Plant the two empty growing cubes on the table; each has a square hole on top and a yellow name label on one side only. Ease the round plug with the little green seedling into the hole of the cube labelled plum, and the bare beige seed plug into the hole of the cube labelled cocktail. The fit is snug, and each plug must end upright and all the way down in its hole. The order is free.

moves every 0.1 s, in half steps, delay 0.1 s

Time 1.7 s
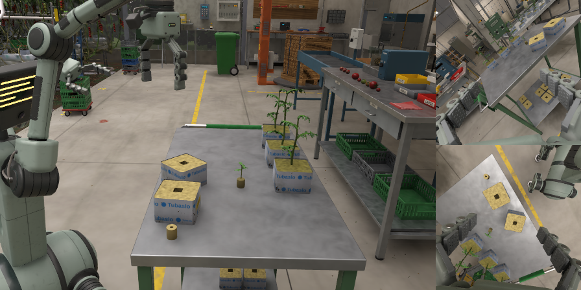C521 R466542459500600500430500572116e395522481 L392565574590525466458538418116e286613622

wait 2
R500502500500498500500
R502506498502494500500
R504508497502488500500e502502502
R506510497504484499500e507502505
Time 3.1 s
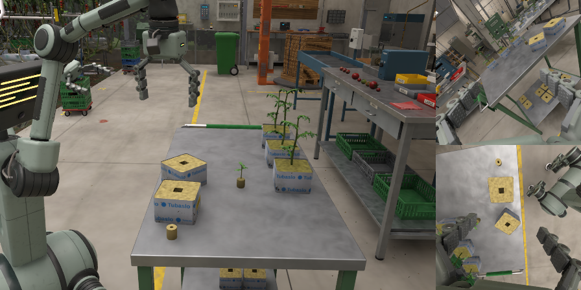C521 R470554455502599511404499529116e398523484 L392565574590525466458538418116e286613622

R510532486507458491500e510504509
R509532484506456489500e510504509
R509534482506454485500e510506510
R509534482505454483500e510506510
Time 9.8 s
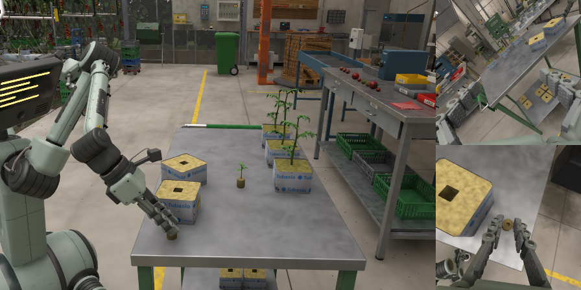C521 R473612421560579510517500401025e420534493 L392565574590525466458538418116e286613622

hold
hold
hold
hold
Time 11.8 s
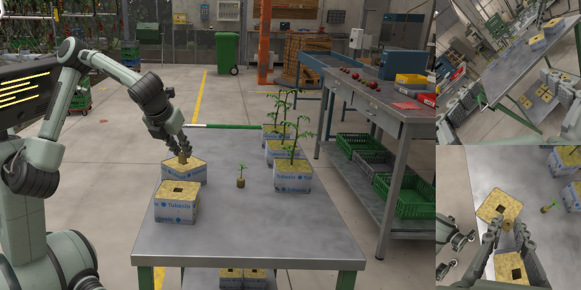C521 R475590478523580555592500462022e402533503 L392565574590525466458538418116e286613622

R503506554502476500500
R501504532502486500500
R500502514502494500500
hold
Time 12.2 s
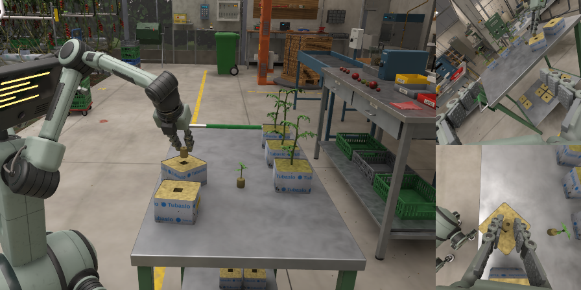C521 R475591488514580559597500477022e402534506 L392565574590525466458538418116e286613622

hold
hold
hold
R502506498
R502512498
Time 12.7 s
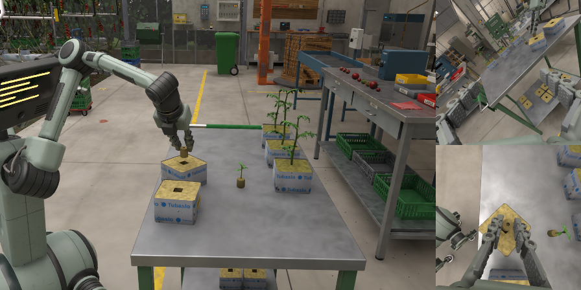C521 R475591488514579559597500477022e402534506 L392565574590525466458538418116e286613622

R500518498
R500520498498500500500
R500520498
R500518500
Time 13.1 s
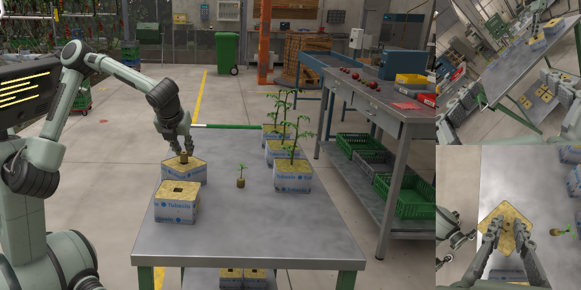C521 R476595488514580559597500477022e403535507 L392565574590525466458538418116e286613622

R500518500
R500518500
R500516500
R500512500500500500512
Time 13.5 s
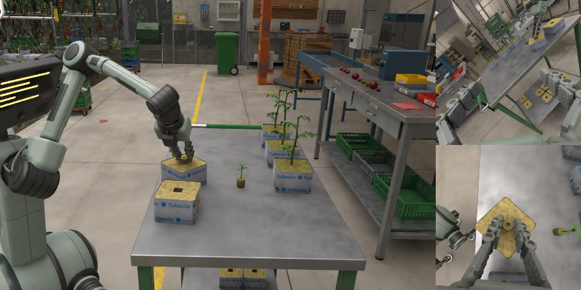C521 R476599488514580559597500477022e404536507 L392565574590525466458538418116e286613622

hold
hold
hold
hold
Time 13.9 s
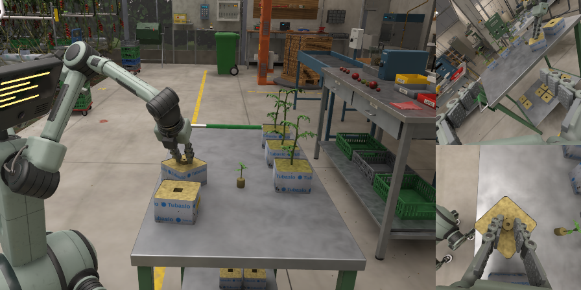C521 R476600488514580559597500477024e405536507 L392565574590525466458538418116e286613622

hold
hold
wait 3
R504492499500504500505
R510482498500508500522
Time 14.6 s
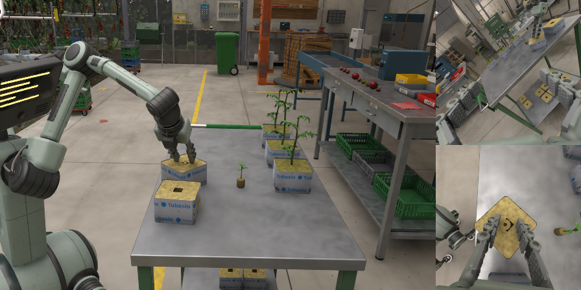C521 R476600488514580559597500477034e405536507 L392565574590525466458538418116e286613622

R520472497500516500500
R531468493502524500500
R537476492502532498500
R539492491500540498500
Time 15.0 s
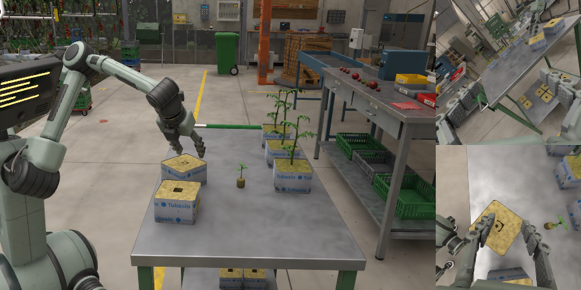C521 R481594486522579557593500463056e404536508 L392565574590525466458538418116e286613622

R545504490500544500500
R551510489502546500500e502522526
R553514489502548498500e503524530
R551514489500548498500e504530534
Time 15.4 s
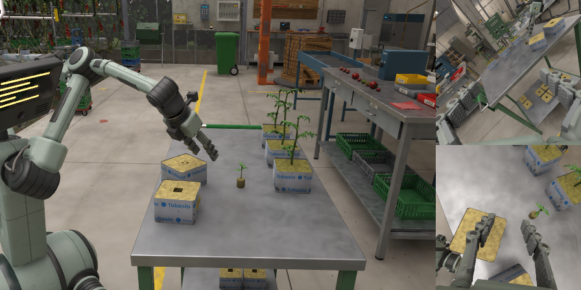C521 R491595484540579546575500434056e404540513 L392565574590525466458538418116e286613622

R551516487500548498500
R551516487500544500500
R543512491500538500500
R533510492500530498500
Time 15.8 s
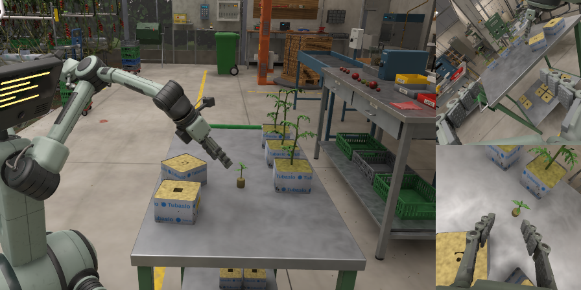C521 R502598482554579530548500412056e406547520 L392565574590525466458538418116e286613622

R521508494500522498500
R514504498500514498500
hold
hold
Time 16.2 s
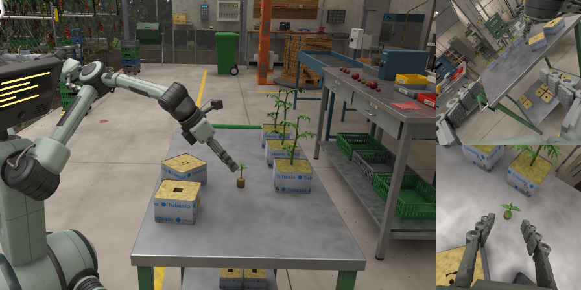C521 R507599481558578521534500406056e408552524 L392565574590525466458538418116e286613622

hold
R508510501500500500497
R517520505
R528534509500500502500
R534542510500500502485
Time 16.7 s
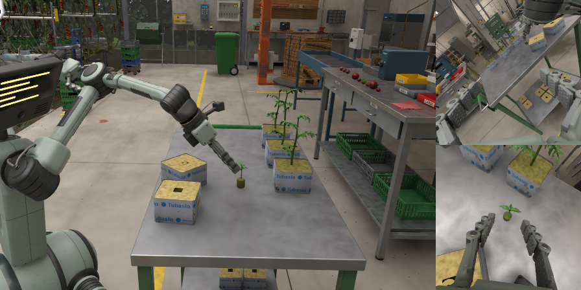C521 R509602481558578521534500406056e409553524 L392565574590525466458538418116e286613622

R530540509
R519532507500500498485
R513524504
R509520505e508502497
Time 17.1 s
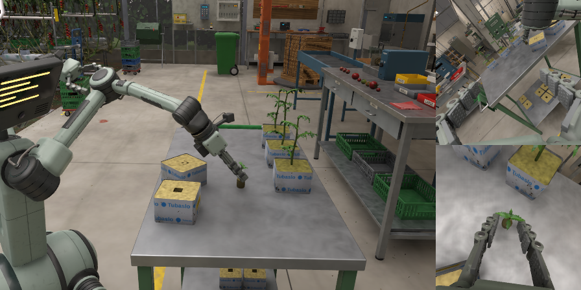C521 R515610483558579521534500406036e414557525 L392565574590525466458538418116e286613622

R504512501
hold
hold
hold
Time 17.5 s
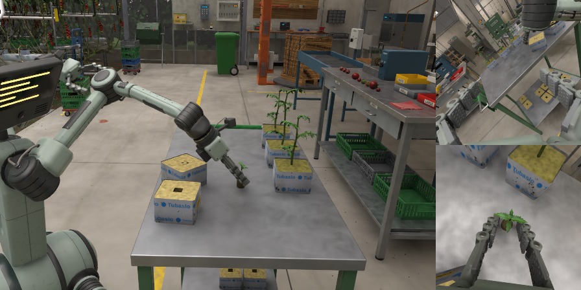C521 R516613483558579521534500406036e415557525 L392565574590525466458538418116e286613622

R500500502500500500485
hold
R500500500
hold
hold
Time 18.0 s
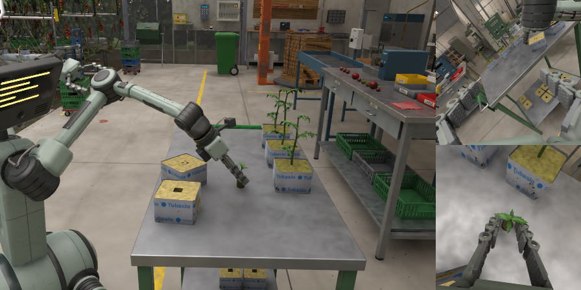C521 R516613484558579521534500406024e415557525 L392565574590525466458538418116e286613622

hold
hold
hold
R500500500502500500497e507514507
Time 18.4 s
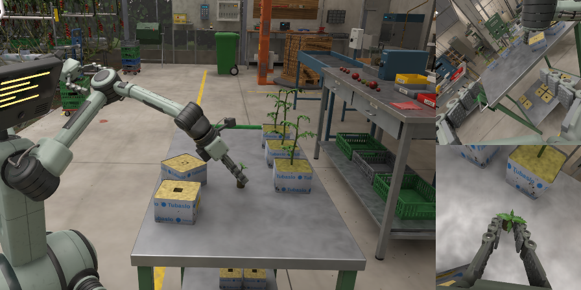C521 R516613484558579521534500406022e415557525 L392565574590525466458538418116e286613622

R502500500502500500496e518542519
R502500500500500500509e525564526
Re527570526
R500500500e526570522
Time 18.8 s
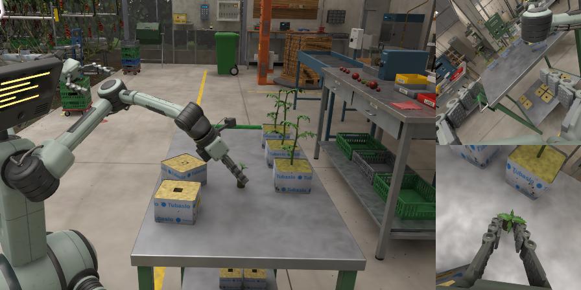C521 R516612483558578522534500406021e418566528 L392565574590525466458538418116e286613622

Re529572515
Re530574511
Re531572505
Re531572501
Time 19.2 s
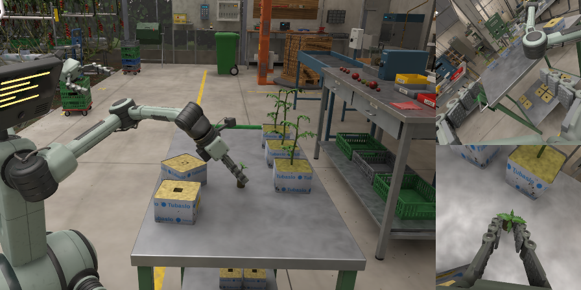C521 R516612484558578522534500406021e425582532 L392565574590525466458538418116e286613622

R499496496500502500500e524550496
R494488491e511518496
R486470480500504500500e507488493
R480452467500510500500
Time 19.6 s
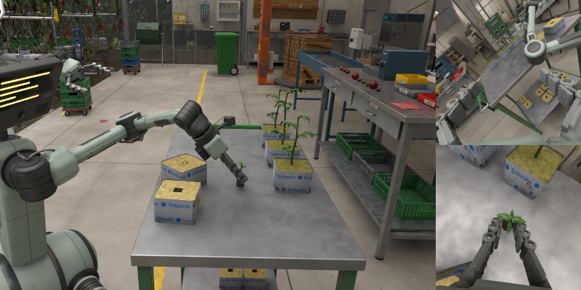C521 R515611482558579521533500406021e429592532 L392565574590525466458538418116e286613622

R474436454500514500500
R469426447500514500500
R466430441500516500500
R463446437500518502500
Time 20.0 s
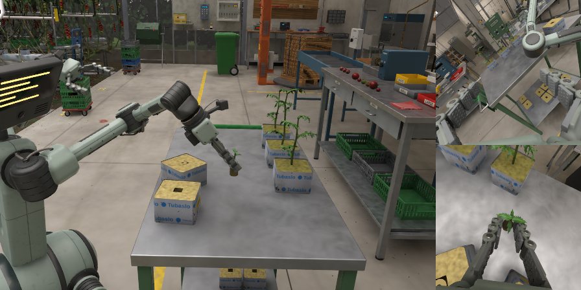C521 R509596472561578515523500403021e431584529 L392565574590525466458538418116e286613622

R454468433500520502500
R439488425500524500500
R422500434500526500500
R408506451500526500500
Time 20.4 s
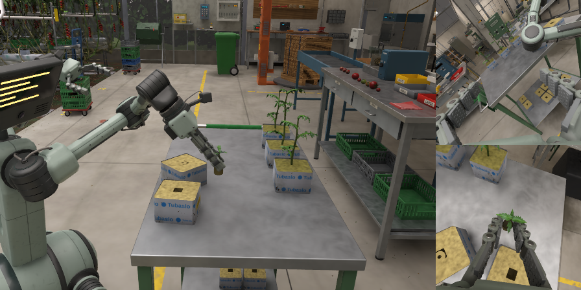C521 R497590456562578505507501400021e432578526 L392565574590525466458538418116e286613622

R409506467498522500500
R419506475498520502500
R440504480500516502500
R461504486500510502500
